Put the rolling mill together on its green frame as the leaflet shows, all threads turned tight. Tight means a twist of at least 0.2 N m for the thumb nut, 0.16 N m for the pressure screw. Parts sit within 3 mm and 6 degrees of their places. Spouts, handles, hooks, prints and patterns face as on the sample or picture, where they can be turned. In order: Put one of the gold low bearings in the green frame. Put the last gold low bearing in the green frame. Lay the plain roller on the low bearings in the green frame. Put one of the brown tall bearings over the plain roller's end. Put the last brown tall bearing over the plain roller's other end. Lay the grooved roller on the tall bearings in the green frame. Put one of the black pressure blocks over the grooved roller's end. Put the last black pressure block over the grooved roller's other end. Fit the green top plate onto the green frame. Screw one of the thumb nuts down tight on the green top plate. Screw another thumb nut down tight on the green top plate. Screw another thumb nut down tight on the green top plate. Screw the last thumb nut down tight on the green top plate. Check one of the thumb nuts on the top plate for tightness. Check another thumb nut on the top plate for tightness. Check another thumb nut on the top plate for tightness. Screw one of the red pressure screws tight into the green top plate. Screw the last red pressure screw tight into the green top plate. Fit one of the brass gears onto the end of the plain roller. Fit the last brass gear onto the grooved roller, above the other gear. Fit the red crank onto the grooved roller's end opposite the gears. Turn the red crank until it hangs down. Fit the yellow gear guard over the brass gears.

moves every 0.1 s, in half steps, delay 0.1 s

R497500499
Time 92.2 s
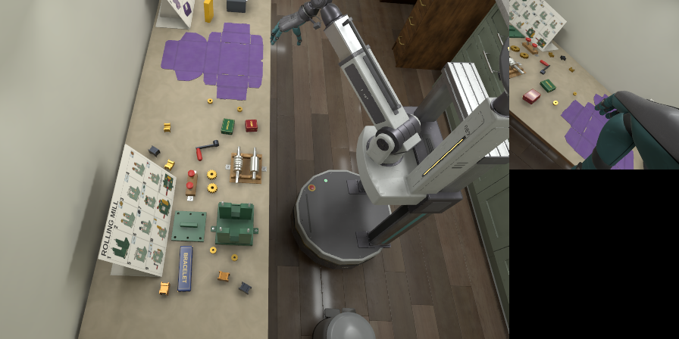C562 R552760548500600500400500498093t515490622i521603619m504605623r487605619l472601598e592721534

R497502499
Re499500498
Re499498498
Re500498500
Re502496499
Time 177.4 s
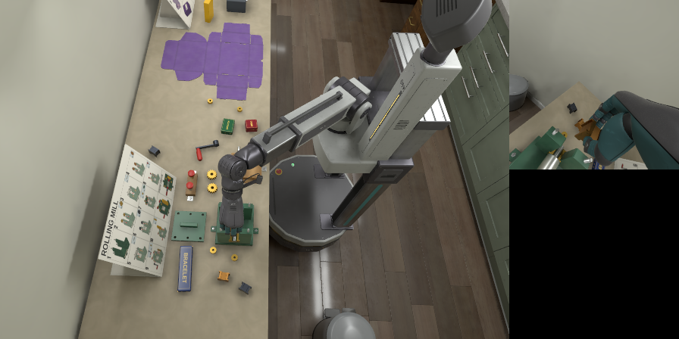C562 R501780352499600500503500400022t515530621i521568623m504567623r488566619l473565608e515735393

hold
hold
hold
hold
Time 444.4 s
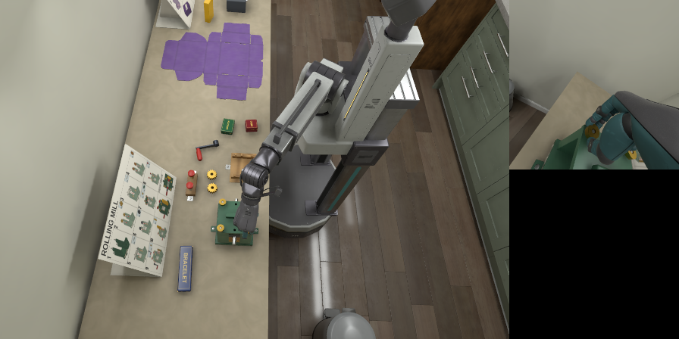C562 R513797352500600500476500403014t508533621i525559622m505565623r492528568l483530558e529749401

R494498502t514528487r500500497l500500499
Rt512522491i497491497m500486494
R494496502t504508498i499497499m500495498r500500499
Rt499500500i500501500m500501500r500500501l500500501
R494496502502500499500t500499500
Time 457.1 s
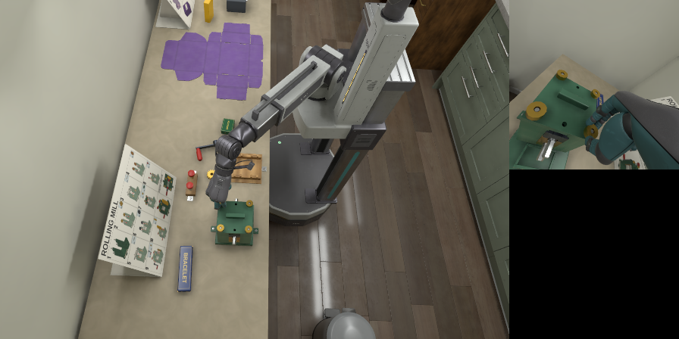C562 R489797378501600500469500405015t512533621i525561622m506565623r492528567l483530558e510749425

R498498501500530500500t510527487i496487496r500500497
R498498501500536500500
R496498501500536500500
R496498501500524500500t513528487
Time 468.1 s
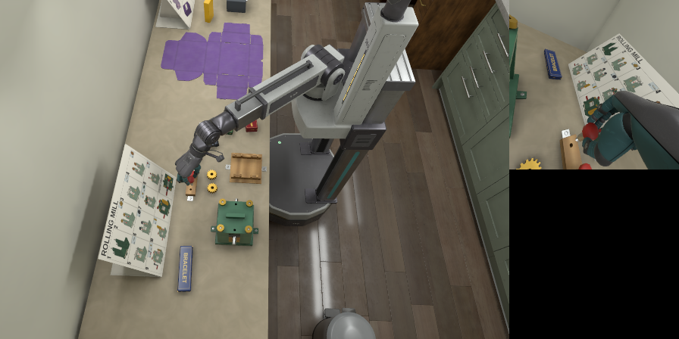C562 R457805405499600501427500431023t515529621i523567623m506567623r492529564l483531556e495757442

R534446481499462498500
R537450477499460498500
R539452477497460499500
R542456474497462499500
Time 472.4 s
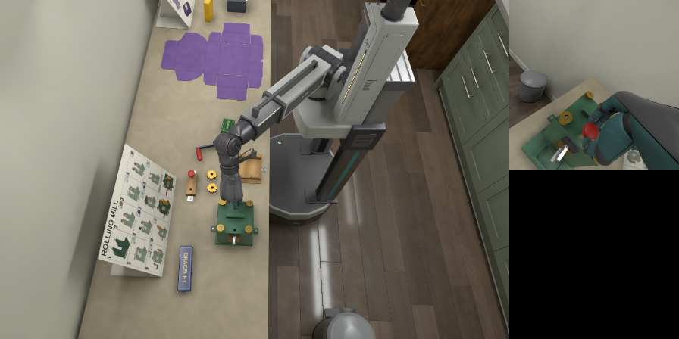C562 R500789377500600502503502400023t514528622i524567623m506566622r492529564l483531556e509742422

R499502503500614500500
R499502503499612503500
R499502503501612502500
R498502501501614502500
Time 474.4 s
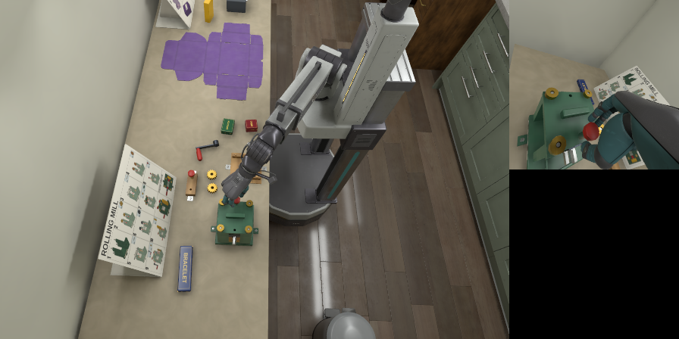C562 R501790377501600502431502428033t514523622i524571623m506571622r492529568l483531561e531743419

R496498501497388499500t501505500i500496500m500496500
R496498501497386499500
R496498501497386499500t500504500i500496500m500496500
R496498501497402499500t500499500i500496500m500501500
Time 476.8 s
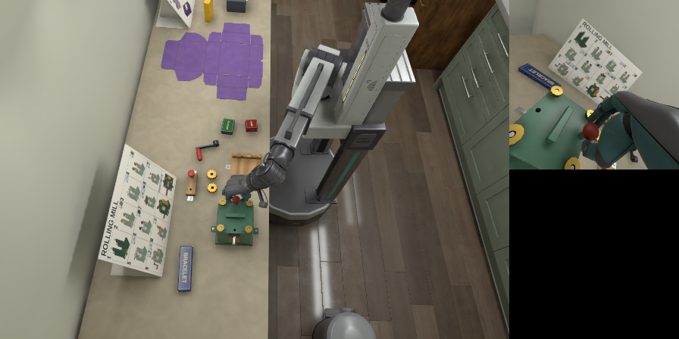C562 R500790377502600500400502502030t514524622i524570623m506569623r492529570l484530559e538743401

R499498503498386501500i500502500r500501503l499501504
R497498503498386501500r499502505l499501505
R497498503497388499500r499502506l499501507
R496498501497388499500t501500500i500499500r500501505l500502507
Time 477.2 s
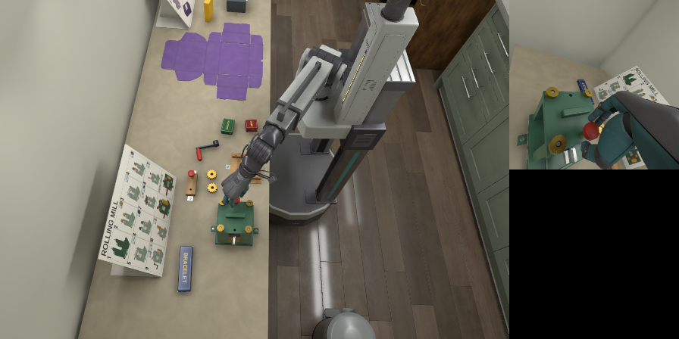C562 R501790377501600502431502428034t514523622i524573623m506572623r491530573l483531563e531743419

R496498501497386499500l500502506
R496498501497386499500t501501500i500496500m500498500r500500502l500501504
R496498501497386499500t500504500i500493500m500495500
R496498499497394499500i500493500
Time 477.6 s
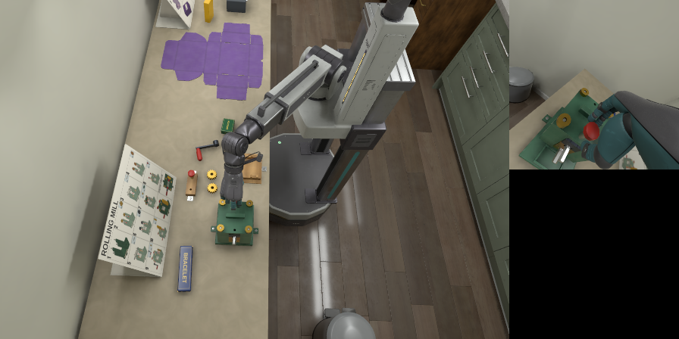C562 R501790378499600502506502400032t515523622i524570623m506570623r492531578l482532570e514743424

R496498501499430496500t500504500m500495500
R496498501t500504500m500501500
Rt500503499i499495499m500499499r500500499
Rt500508498i499493499m500496499r500499497l501500498
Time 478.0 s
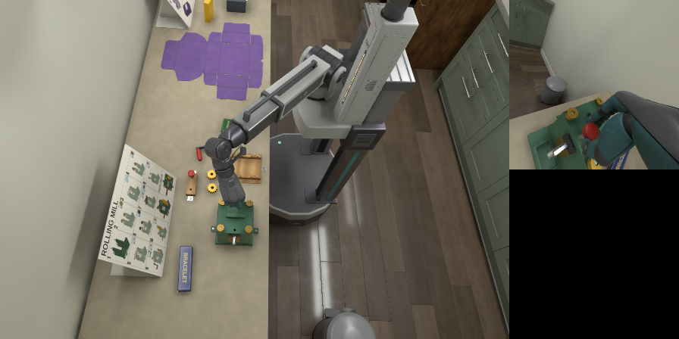C562 R501790377499600501545501411025t515527622i524566623m506568623r491531579l482532570e502742418

R497498503500506500500i499492498m500495498r500499496l501499496
R497498503500546500500t501508498r500499496l502499496
R497500503500588500500t501508498r500499496l501499496
R497498503500608500500t501510497i498492499m499495499r500499496l501499496
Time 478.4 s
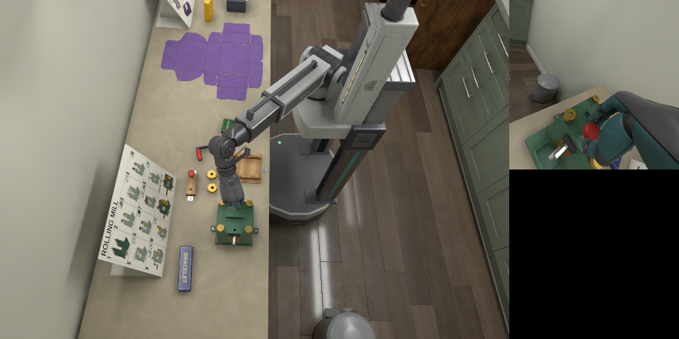C562 R501790377500600502524502403024t515528622i525565623m507567622r492530575l483531566e504742420

R497498503500612500500t501511497i498491499r500499496l501499496
R497500503500612500500i498490498m500494498r500499496l501500496
R499500503500614500500t502511497m500494498r500499496
R499500503501614502500r500499496l500500498
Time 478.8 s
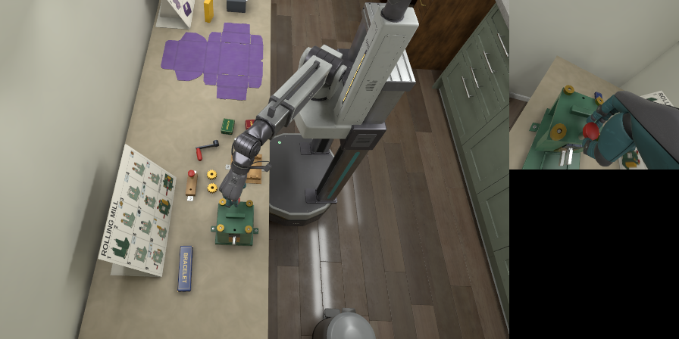C562 R501790377502600502447502416023t515528622i525565623m506566623r492529571l484530560e523743423

R499500503501614502500r500499496l500500498
R497500503501614502500
R497500503503614501500r500500496l500501499
R496500501503614501500
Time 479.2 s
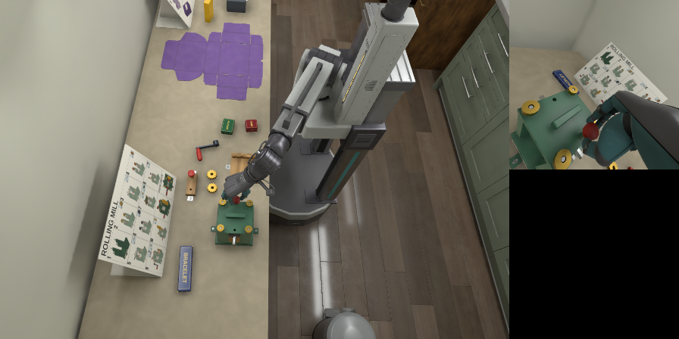C562 R500790377502600499402502483023t515528622i525565623m506566622r492528567l483530558e536743411

R496500501502614499500t501509498i498493499m500497499r500500498
R497500503502614499500t500503499i499498500m500499500r500500501
R499500503502596499500t501500500i500501500m500501500l500499501
R498500501502520499500t501500500
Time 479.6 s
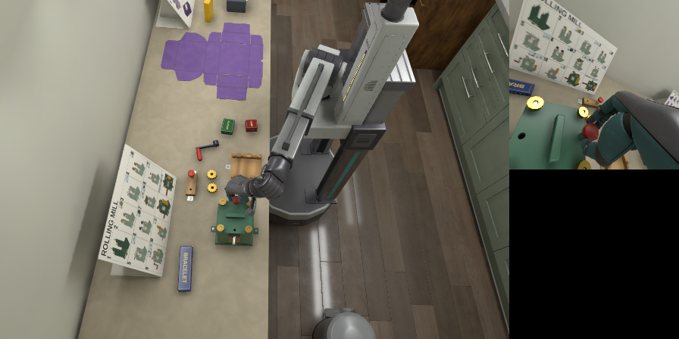C562 R500790377500600499420501560024t514526622i525565623m506566622r492528566l483531557e535742390

R498500501502438499500i500502500m500502500
R499500503500396500500t500500499
R499498503499386498500t500498500i500504500m500503500
R499498503497386499500t500496500i500504500m500503500
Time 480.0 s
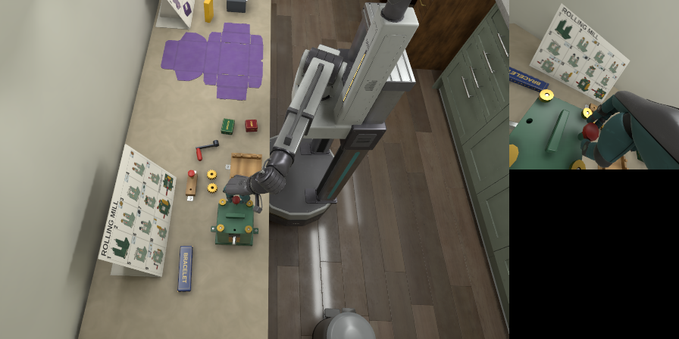C562 R500790377501600500403501523027t516525622i525567624m506568623r492528567l483530558e537742395

R498498501498384501500t500497500i500503500r500500501
R498498501496386501500t500499500i500504500m500502500r500500503l500500504
R496498501496386499500i499502499l500501508
R497496503496386499500r499502506l500501506
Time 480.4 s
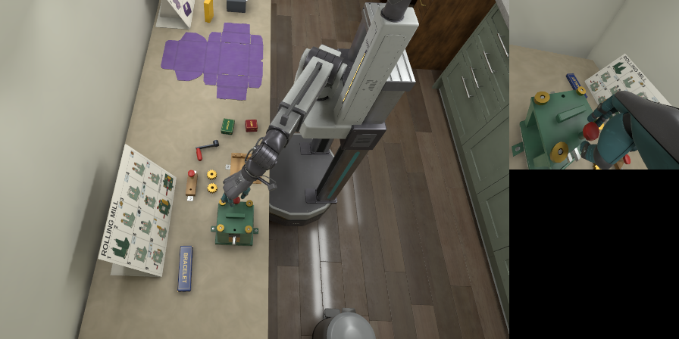C562 R501790377502600502417502444034t516522622i525572624m506571623r492528569l483530560e534743415

R497496503496386501500t499502500i499492499m500499500r499503508l499502509
R496496501496386499500t499505500i500495500m500496500
R496498499497386499500i500496500
R496498501497386499500t500505500i500501500m500496500
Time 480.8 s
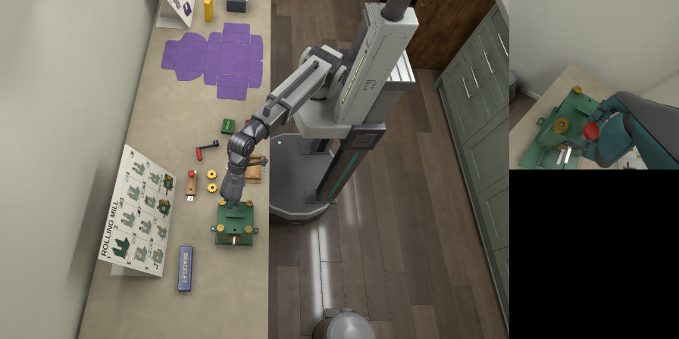C562 R501790377500600503485503401028t515525622i524568623m506569623r491531578l482532569e519743424

R496496501497400499500t500504500m500496500
R496496501497476497500t500501500i500498500m501500500
R496498501497560497500t500505498i499495499m500497499r500500498l501500500
R499498504499604498500t501511496i499493499m500496498r500499496l502500497
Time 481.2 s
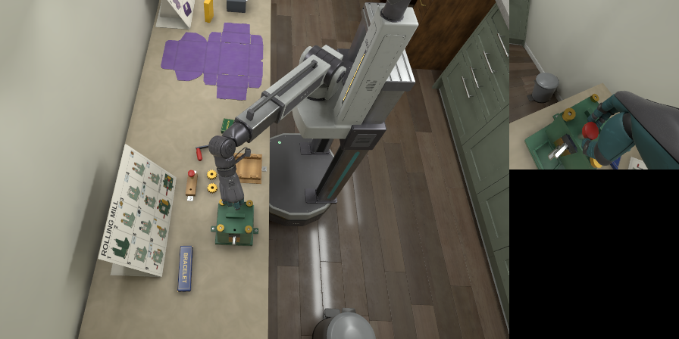C562 R500790377500600502524502403026t515527622i524568623m506568623r491531578l482532570e505742420

R499498503500614500500t502513496i499492499m499494498l502499496
R498498501499614503500m500493498r500499496l502499496
R498498501499614503500m500492498r500499496l501499496
R498498501498614501500m500493498r500499496l501499496
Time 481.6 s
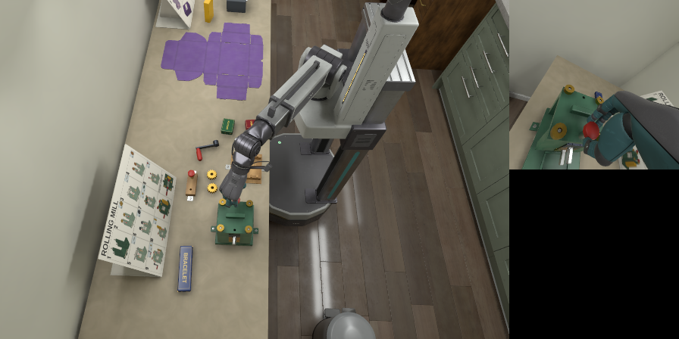C562 R501790378502600502446502416023t514529621i524567623m506567623r491530574l483531565e523743423

R498498501500614500500i498492498r500499496l501500496
R496498501501614502500r500499496l501500496
R496500501501614502500t503512496r500499496
R496500501501614502500r500499496l500500498
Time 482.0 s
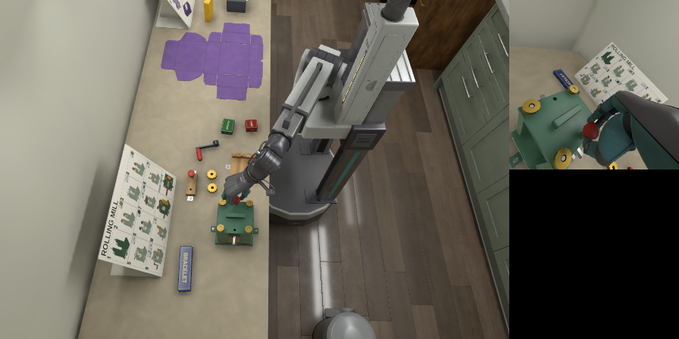C562 R501790377502600500402502482023t515528622i524567623m506566623r491529570l484530560e536743411

R496498501502614499500t502510497i499495499m500496498
R496498501502614499500t500504500i500498500m500499500r500501500l500500501
R496498501502600499500t499500500i500501500m500501500r500501502
R496500501502524499500
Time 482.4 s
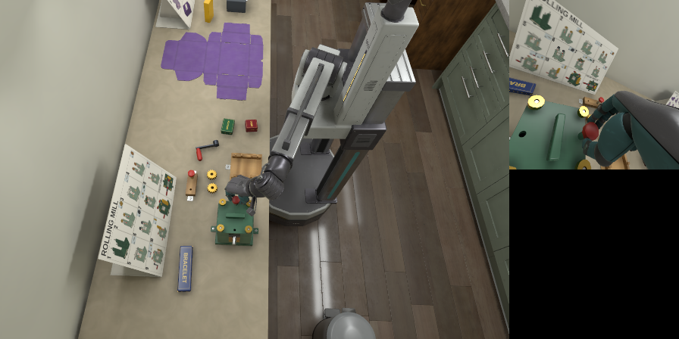C562 R501790377501600498420502560025t514527622i524567623m506566623r492529568l483530559e535742390

R496500501502440499500t501500500i500501500m500501500r500500501
R499498503500396500500t501500500i500502500m500501500
R499498503498386501500t501498499i500504500m500503500
R498500501498384501500t500497499m500504500
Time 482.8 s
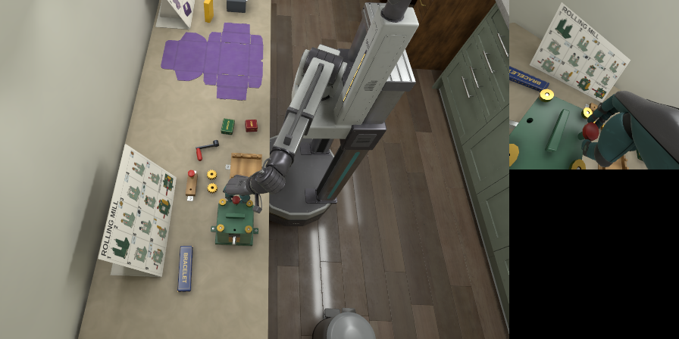C562 R501790377502600500403502523028t514526622i524569623m506568623r492529570l483530559e537742395

R496498501498386501500
R498498501498386501500t500499500i500501500m500502500r500501503l500500502
R499496503496386501500l499501508
R497496503496386499500r500502506
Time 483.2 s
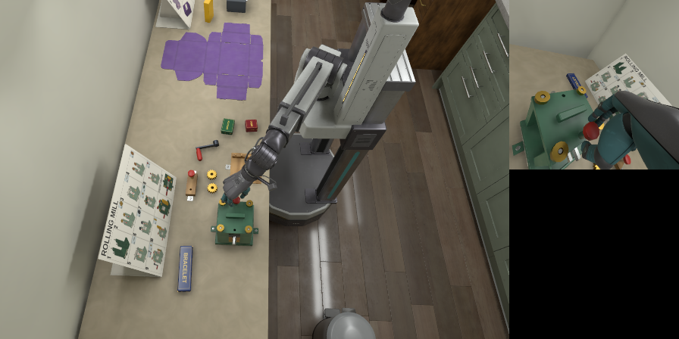C562 R501790377502600502418503443034t514523621i524572623m506572623r492529572l483530561e534743415

R494498502496388499500r500501503
R494498500496388499500r500501503l500502505
R496498501497386499500t501501501i500498500m500499500r500501502
R496496501497386499500t501504501i500495500m500495500l500501503
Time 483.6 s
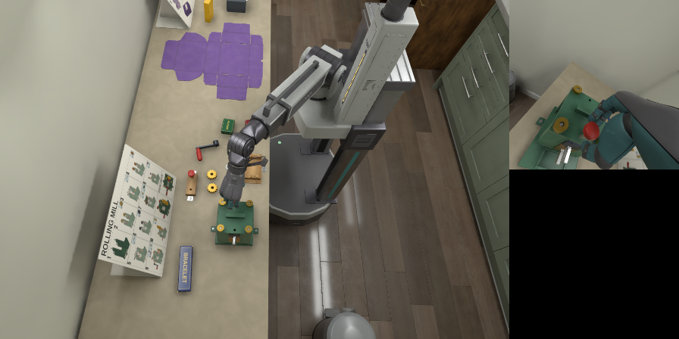C562 R501790378500600502485502401034t514523621i524572623m506572623r492531577l482532569e519743424

R496496499497394499500i500495500
R496496499497432497500t500505500i500494500m500495500
R496498501499472496500t500501500i500498500m500499500
R497498503t500506498i499497499m500498499r500499499l500500499
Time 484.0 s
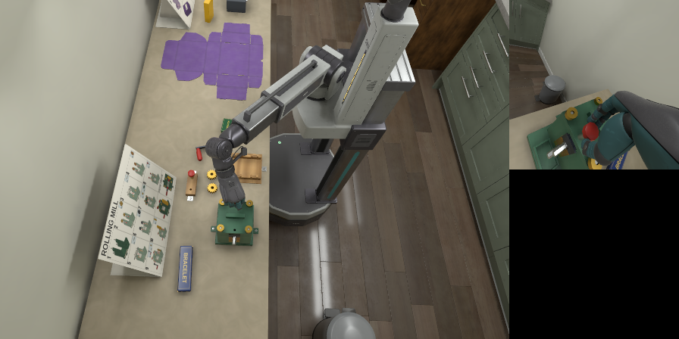C562 R501790377499600501545501411026t515526623i524567623m506567623r492532578l482532570e502743419

Rt501511496i499494498m500496498r500499496l501499497
R497498503500508500500t501514495i499492498m500494497l502499496
R499498503500546500500m500494498r500499496l502499496
R498498501500588500500t501512496m500493498r500499496l501499496
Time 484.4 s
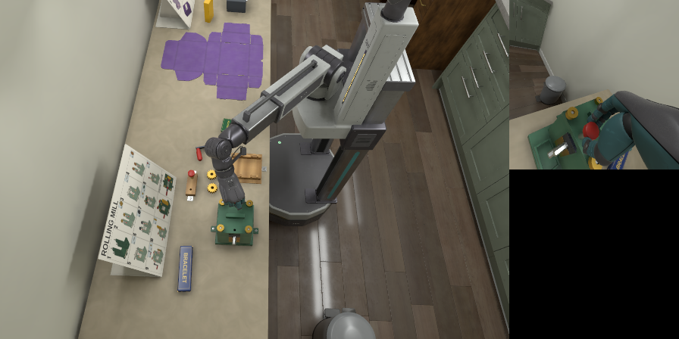C562 R500790377500600502540502408023t515529621i524567623m506567622r492531575l483531567e502743419

R499498503500608500500i499492498r500499496l501499496
R499498503500612500500r500499496l501499496
R498498501500614500500r500499496l501500496
R498498501501614502500i498492499r500499496
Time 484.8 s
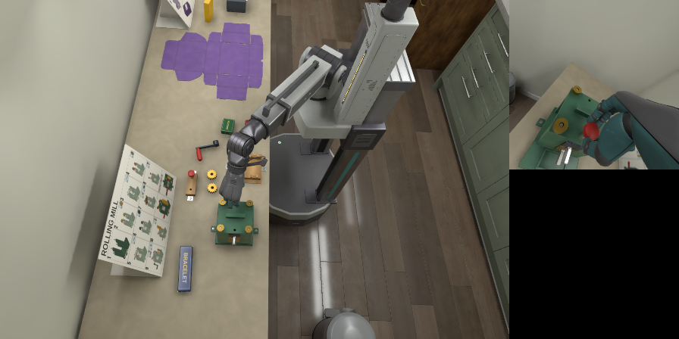C562 R501790377502600502465502406023t515529621i525567623m506567622r492530571l484530561e518743424

R499498503501614502500t503513497r500499496
R498498501501614502500r500499496l500501498
R496500501501614502500
R496500501501614502500r500500496
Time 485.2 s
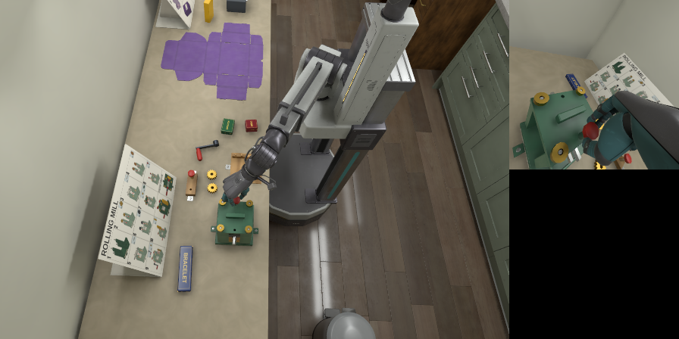C562 R501790377502600500407502463023t515528622i524566623m506566622r492528567l484531558e534743415

R496500501503614501500
R496500501502614499500t502510497i499494499m500496499r500500498
R496500501502614499500t501504499i500498500m500499500r500500501
R496500501502598499500t501500500i500501500m500501500
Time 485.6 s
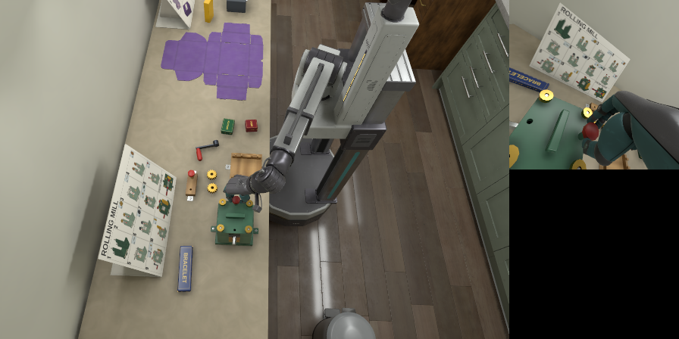C562 R500790377501600498410502543024t515527622i524566623m506566622r492528565l483531557e537742396

R498500501504522499500t501500500
R499500503502440499500t501500500i500502500m500501500
R499498504500396500500i500502500m500501500
R499498503500388500500t499498500i500504500m500503500
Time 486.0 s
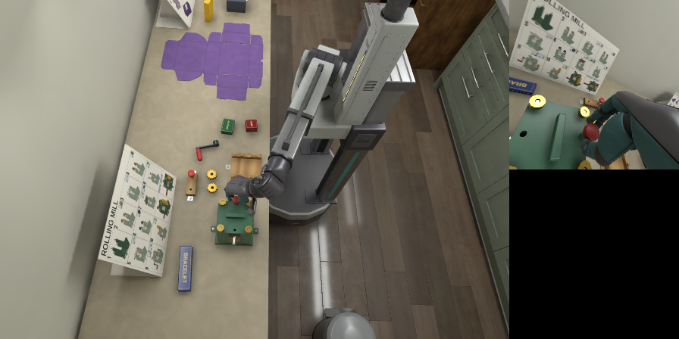C562 R500790377501600499409502542027t515525622i524567623m506567623r492528566l483531557e535742390

R498498501501386502500t499496500i500504500m500504500
R498498501498386501500m500502500
R499498503498386501500t500498500i500502500m500501500r500500503l499501504
R497498503496386501500t500500499m500501500r499501506l499500506
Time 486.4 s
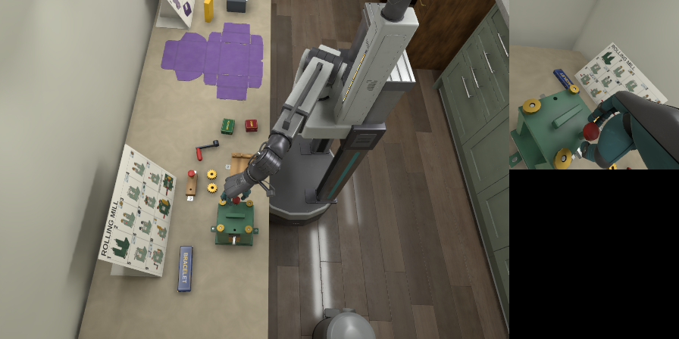C562 R501790377502600501408502462034t515522622i524572623m506571623r492528566l483531557e536743411

R497498503496386499500l500499507
R496498501497386499500t500504500i500494500m500498500r499503509l500501510
R496496501497386499500t500505500i500492499m500495500
R496498501497386499500
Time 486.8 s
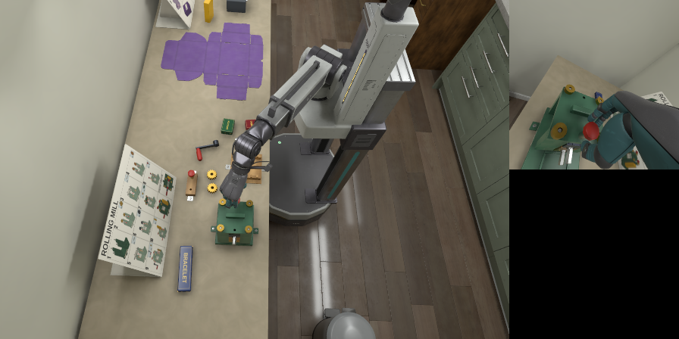C562 R501790377500600502466502406031t515524622i524569624m506570623r491530576l483531567e523743423

R496498501497386499500t500505500m500495500
R496498501497400499500i499499500m500501500
R496498501499478498500t500502499m500499499r500500499
R497498503499560498500t501507497i499495499m500496498r500499497l500500499
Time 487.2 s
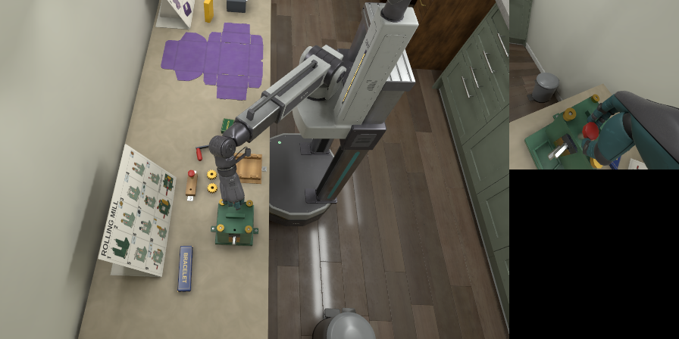C562 R500790377499600501535502406026t515527622i524568623m506568623r491532579l482532570e505743420

R499498503499604498500t501512496i499492498m500493498r500499496l501499496
R499498503499612498500t502512496i499491498m500493498r500499496
R498498501500612500500r500499496l502499496
R498498501500614500500r500499496l501499496
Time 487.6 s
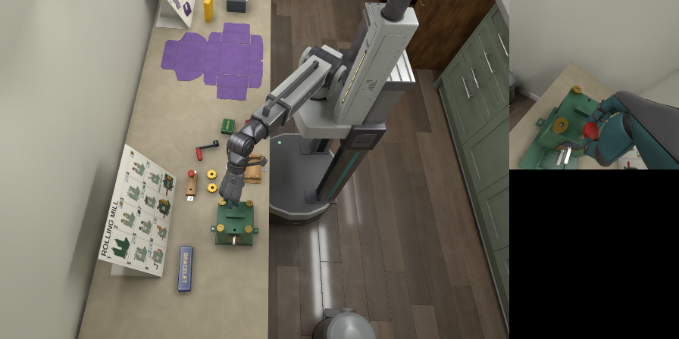C562 R500790378501600502465502406023t514529621i524567623m506567622r491531575l483531566e518743424

R498498501500614500500r500499496l501499496
R498500501501614502500r500499496l501499496
R498500501501614502500r500499496l501500497
R498498501503614501500r500499496l500500498
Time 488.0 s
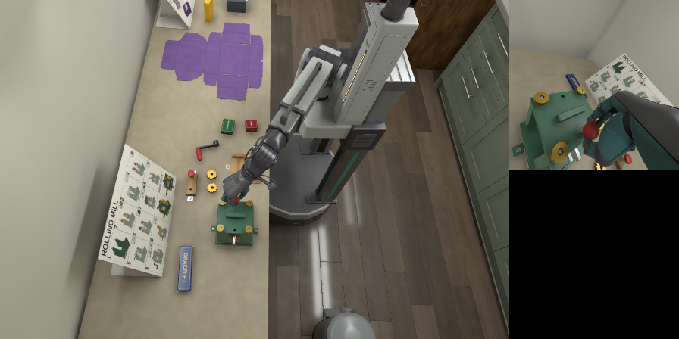C562 R500790378502600500407502463023t514528621i524566623m506566622r492529571l484530561e534743416

R496500501502614499500t503512497r500499496l500500498
R496500501502614499500t502509498i499494499m500496499l500500499
R496498501502614499500t501503499i500498500m500499500r500501500l500500501
R496500501504600499500t500501500i500501500m500501500r500501502
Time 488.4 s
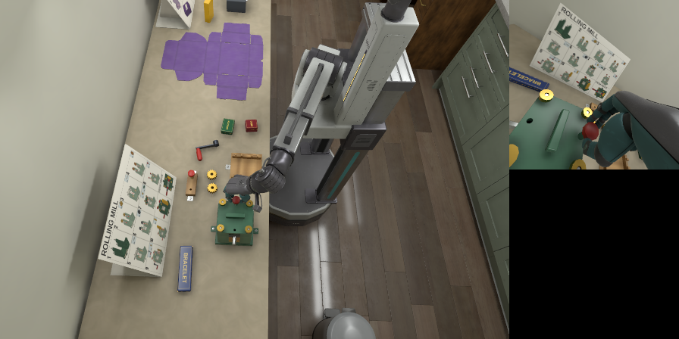C562 R501790378501600498410502543024t514527622i524566623m506566622r492528568l484530558e537743396

R498500501504524499500t500500499m500501500
R498500501502440499500i500502500m500501500r500500501
R499498503500396500500t500500499i500502500m500501500
R499498503500388500500t500498500i500503500m500503500
